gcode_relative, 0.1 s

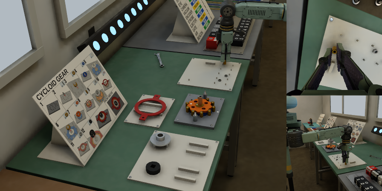R 477 -407 39, 0 0 -100, -4 100 0, 11. Base. Camera 679 1383 912, 10 -85 -52, -99 -8 -6

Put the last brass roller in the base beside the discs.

G91 G1 X0.1 Y0.0 Z14.6 A0.0 B0.0 C0.0 S7.8
